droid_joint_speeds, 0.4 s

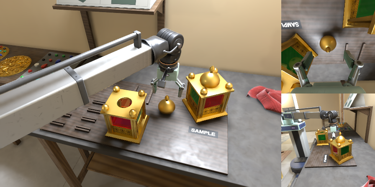R joints -57 89 203 203 0 -89 147, 521 726 112, 0 0 -100, -100 0 0, 90. Torso joints 662. Camera 628 131 659, -26 70 -67, 95 30 -6

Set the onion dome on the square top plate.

[0.00, -0.17, 0.004, 0.004, 0.00, 0.17, 0.00, 0.06, 0.000]
